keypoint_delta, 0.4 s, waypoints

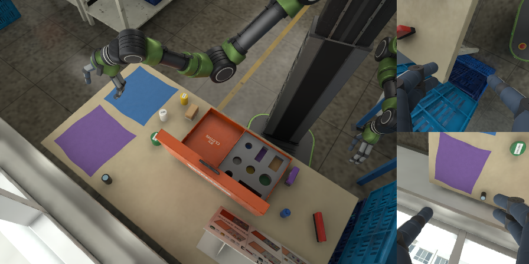R -316 756 562, -33 94 -9, 91 29 -29, 85, tips 0 -52 145, 12 51 146, -12 51 146. L 653 1043 440, -27 88 -40, 28 47 84, 69, tips 0 44 146, 12 -43 147, -12 -43 147. Base. Camera 1964, 1 89 46, 100 -1 0

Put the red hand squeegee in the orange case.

R500500500504500499496498501t500500500i500500500m500500500 L474517416517498481480498514t500497500i500503500m500503500
